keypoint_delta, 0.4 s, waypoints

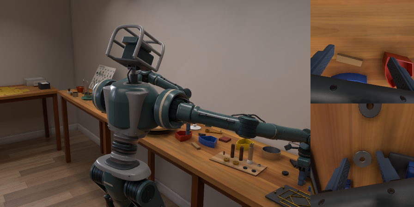R 668 656 1169, 0 100 1, 63 -1 77, 51. L 165 558 1566, 0 100 0, -36 -1 93, 101. Base. Camera 1530, 0 25 97, 100 0 0

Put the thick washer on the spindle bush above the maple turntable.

R500500502532500537468501459 L500500500 B500500500
